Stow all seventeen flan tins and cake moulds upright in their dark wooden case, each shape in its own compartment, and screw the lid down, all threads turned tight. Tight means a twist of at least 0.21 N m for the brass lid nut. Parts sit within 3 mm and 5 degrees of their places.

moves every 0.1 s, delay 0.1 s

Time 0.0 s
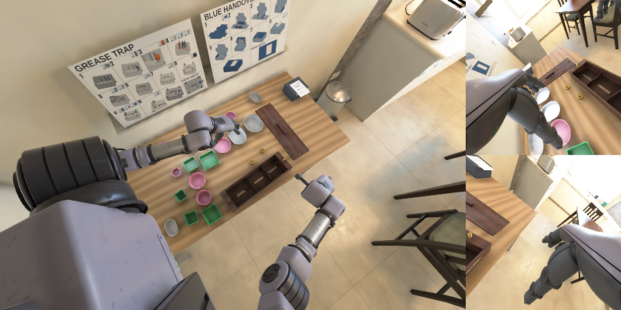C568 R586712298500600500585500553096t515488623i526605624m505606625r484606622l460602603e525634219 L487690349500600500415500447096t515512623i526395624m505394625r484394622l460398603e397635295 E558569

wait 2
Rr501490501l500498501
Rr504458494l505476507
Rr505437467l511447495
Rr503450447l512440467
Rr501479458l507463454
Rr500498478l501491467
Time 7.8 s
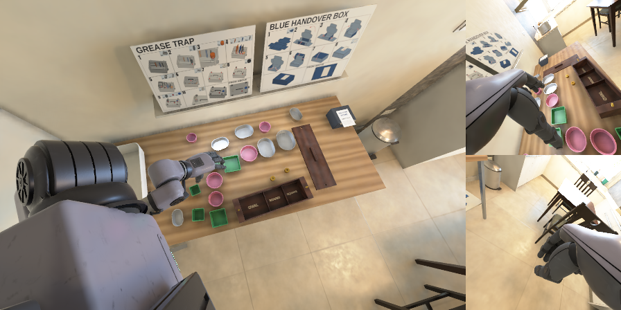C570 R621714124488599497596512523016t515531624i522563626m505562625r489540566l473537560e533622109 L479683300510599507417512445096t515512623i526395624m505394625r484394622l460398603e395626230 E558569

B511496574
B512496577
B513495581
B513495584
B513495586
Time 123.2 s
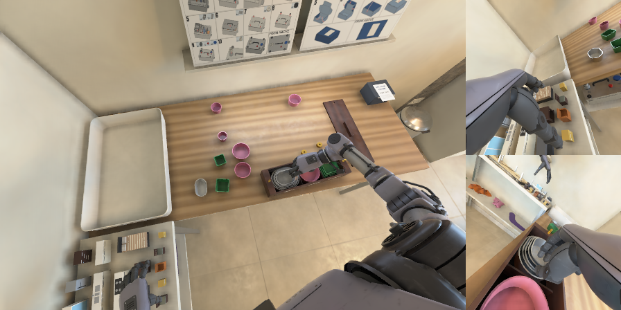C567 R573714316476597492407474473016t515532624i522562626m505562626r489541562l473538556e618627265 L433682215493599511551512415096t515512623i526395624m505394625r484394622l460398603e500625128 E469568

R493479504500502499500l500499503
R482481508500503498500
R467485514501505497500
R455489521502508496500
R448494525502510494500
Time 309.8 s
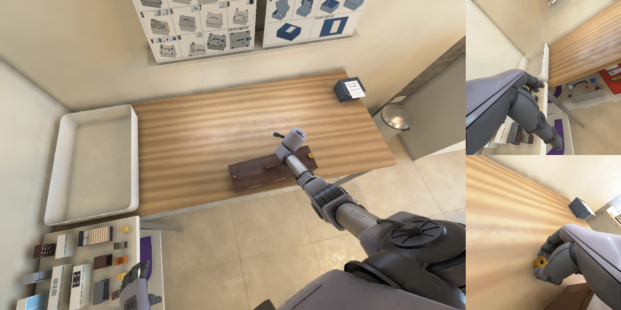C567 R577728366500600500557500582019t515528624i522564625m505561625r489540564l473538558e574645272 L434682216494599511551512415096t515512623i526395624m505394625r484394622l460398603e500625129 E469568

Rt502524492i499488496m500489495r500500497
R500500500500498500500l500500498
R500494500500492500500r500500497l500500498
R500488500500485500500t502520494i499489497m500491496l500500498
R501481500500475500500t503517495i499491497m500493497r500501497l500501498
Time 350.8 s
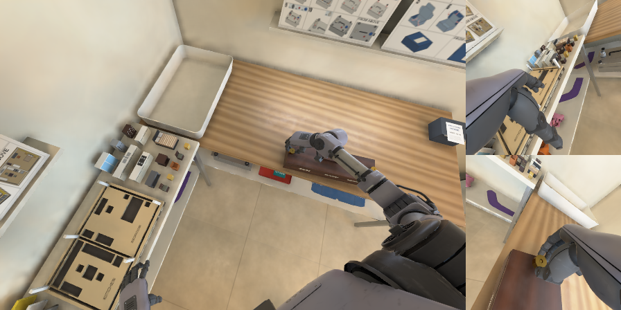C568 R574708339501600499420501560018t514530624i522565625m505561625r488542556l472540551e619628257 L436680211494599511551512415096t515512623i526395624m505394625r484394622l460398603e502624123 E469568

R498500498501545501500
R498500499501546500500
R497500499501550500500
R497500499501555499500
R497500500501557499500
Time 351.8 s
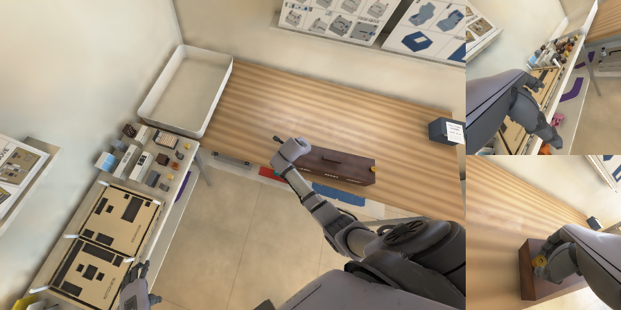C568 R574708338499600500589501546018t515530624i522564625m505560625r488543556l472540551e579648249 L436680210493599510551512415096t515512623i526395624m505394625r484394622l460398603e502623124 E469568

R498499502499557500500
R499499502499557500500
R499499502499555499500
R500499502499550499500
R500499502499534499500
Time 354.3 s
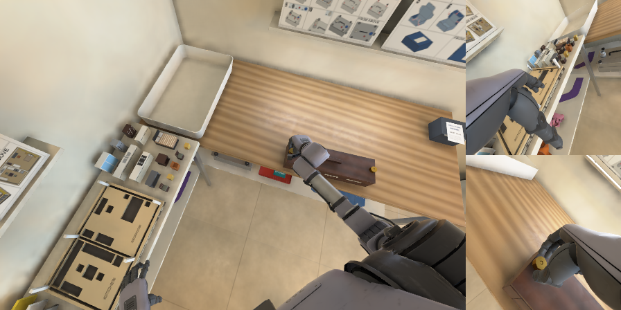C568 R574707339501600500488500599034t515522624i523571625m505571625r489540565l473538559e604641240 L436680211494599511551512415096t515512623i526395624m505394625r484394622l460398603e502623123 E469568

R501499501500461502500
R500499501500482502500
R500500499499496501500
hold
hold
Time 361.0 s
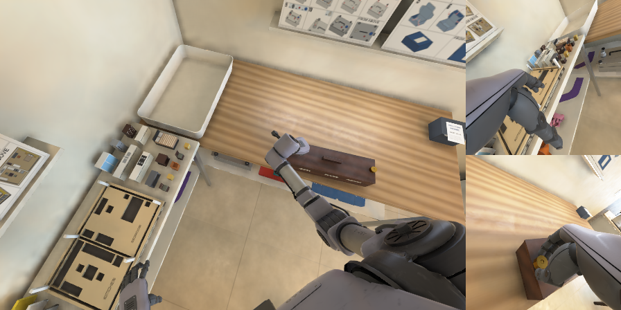C568 R574708339500600500587500548027t513526624i522568625m505567625r488543556l472540551e578648249 L436680211494599511551512415096t515512623i526395624m505394625r484394622l460398603e502623124 E469568

Rt502490500i501510500m500512500r500499505l500499505
Rm500506500r500499505l500499504
Rt500497500i500503500r500499505l500499504
hold
hold
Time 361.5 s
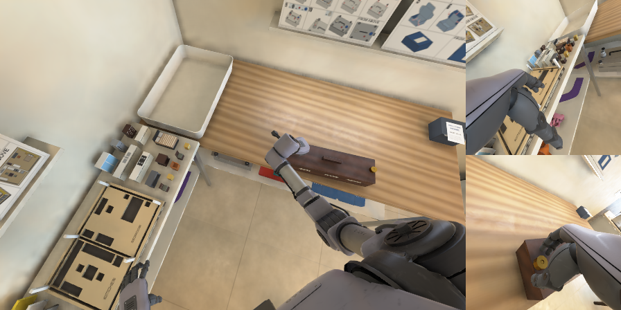C568 R574708339500600500587500548051t515514624i523580625m505580625r489540565l473538559e578648249 L436680211494599511551512415096t515512623i526395624m505394625r484394622l460398603e502623124 E469568

R500494500500499500500
R500483500500497500500
R501470499500492500500
R501460499500484500500
R502456498500477500500
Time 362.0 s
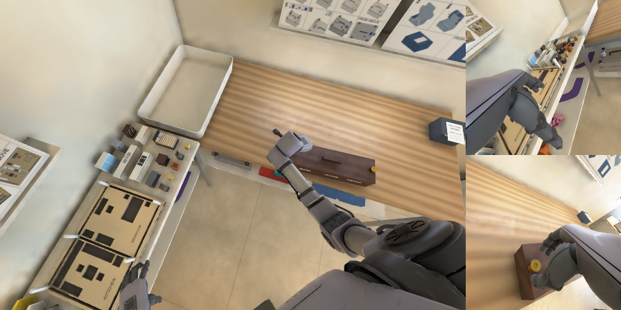C568 R574699338500600500583500556051t515514624i523580625m505580625r489540566l473538559e581648248 L436680211494599511551512415096t515512623i526395624m505394625r484394622l460398603e502624124 E469568

R504456496500472500500
R506460493500471500500
R508463489500471500500
R511472485500475500500
R515483479499479500500
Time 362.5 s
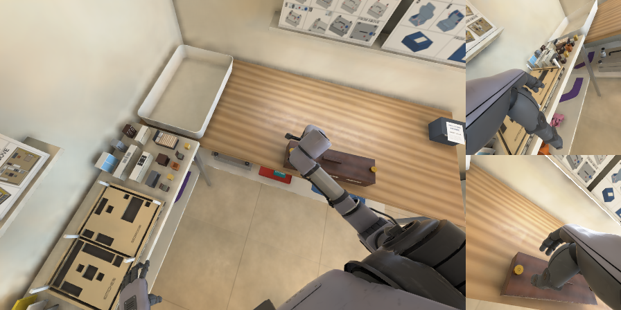C568 R577676334501600501543499590051t515514624i523580625m505580625r489540566l473538559e612637242 L436680211494599511551512415096t515512623i526395624m505394625r484394622l460398603e502623123 E469568

R515494477499485501500
R513499480499490501500
R509500486500494501500
R504501494
R501501498
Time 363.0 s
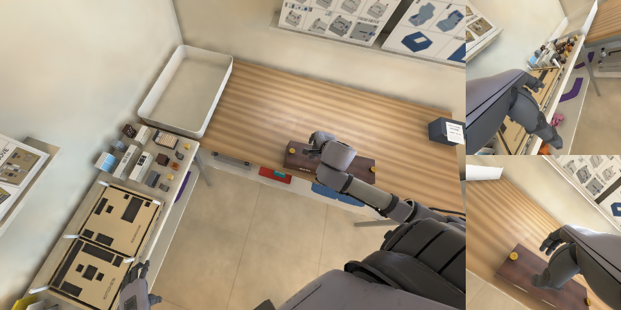C568 R583674325500600501526499596051t515514624i523580625m505580625r489540566l473538559e633618242 L436680211494599511551512415096t515512623i526395624m505394625r484394622l460398603e502623123 E469568

R501500499499500500500
R501500500
hold
hold
hold
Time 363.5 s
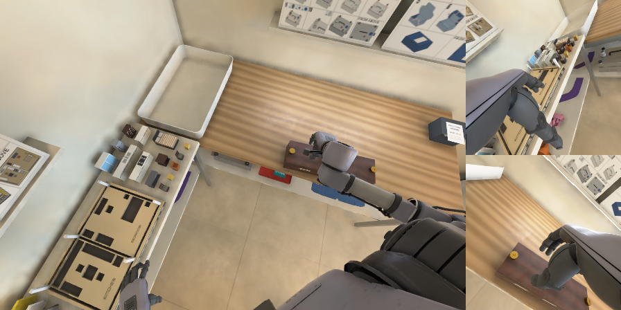C568 R583675325500600500526500596051t515514624i523580625m505580625r489540566l473538559e634616242 L436680211493599511551512415096t515512623i526395624m505394625r484394622l460398603e502623124 E469568

hold
hold
hold
hold
hold
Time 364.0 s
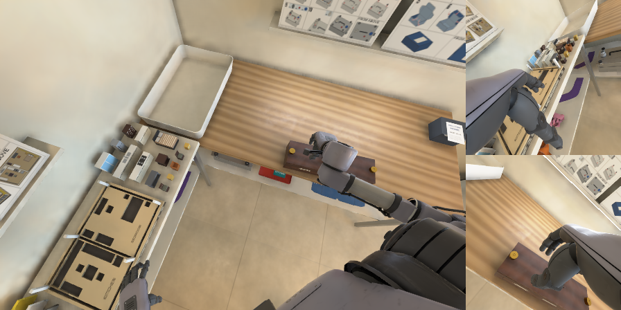C568 R583675325500600500526500596051t515514624i523580625m505580625r489540566l473538559e634616242 L436680211493599511551512415096t515512623i526395624m505394625r484394622l460398603e502623124 E469568

hold
hold
hold
hold
hold
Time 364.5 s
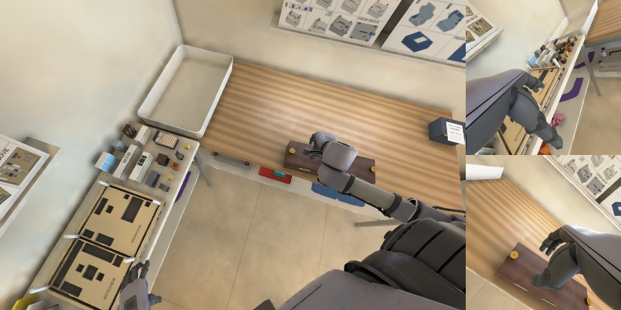C568 R583675325500600500526500596051t515514624i523580625m505580625r489540566l473538559e634616242 L436680211494599511551512415096t515512623i526395624m505394625r484394622l460398603e502623124 E469568

done
